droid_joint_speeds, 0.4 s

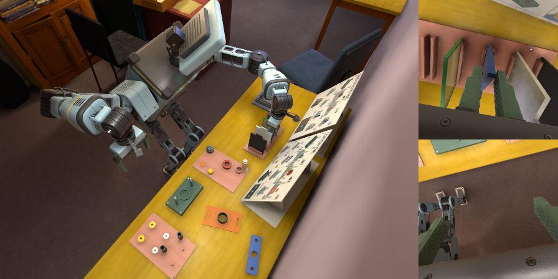R joints 55 129 -4 109 132 -98 13, 318 -467 333, 0 0 -100, 0 -100 0, 110. L joints 124 16 -86 63 90 -94 47, 634 112 102, 0 -1 -100, 0 -100 1, 16. Torso joints 341. Base. Camera 811 -670 1112, -34 45 -83, 81 58 -1

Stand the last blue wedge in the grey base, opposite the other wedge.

[0.00, 0.00, 0.00, 0.00, 0.00, 0.00, 0.00, 0.00, -0.03, 0.00, -0.01, 0.01, -0.02, 0.03, 0.00, 0.85, 0.000, 0.000, 0.000, 0.000]
